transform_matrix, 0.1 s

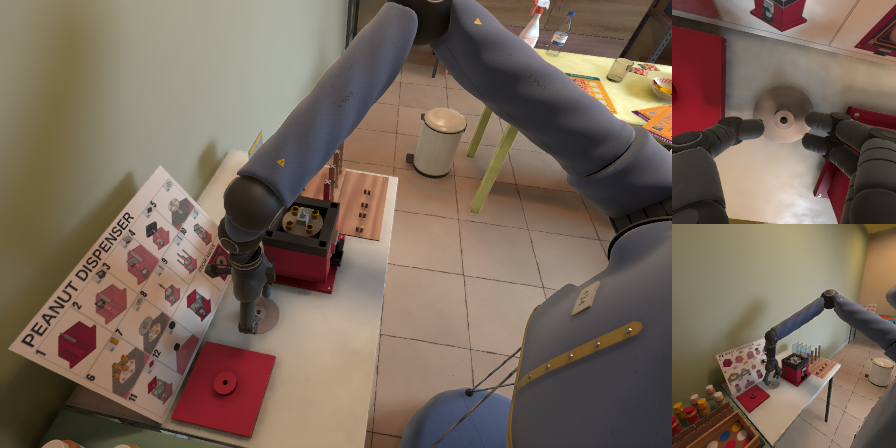R 722 136 29, 0 -1 -100, 41 -91 0, 46, tips 0 -35 159, 15 33 160, -15 34 160. Base. Camera 402 451 788, 28 -61 -74, -89 -46 5
matrix: 0.912 0.410 -0.001 0.722 0.410 -0.912 -0.006 0.136 -0.003 0.005 -1.000 0.029; gripper: 0.046; thumb: 0.000 -0.035 0.159; index: 0.015 0.033 0.160; middle: -0.015 0.034 0.160
base: 0.000 0.000 0.000

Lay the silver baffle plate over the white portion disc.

matrix: 0.912 0.410 -0.001 0.722 0.410 -0.912 -0.005 0.137 -0.004 0.004 -1.000 0.018; gripper: 0.039; thumb: 0.000 -0.032 0.159; index: 0.015 0.028 0.160; middle: -0.015 0.029 0.160
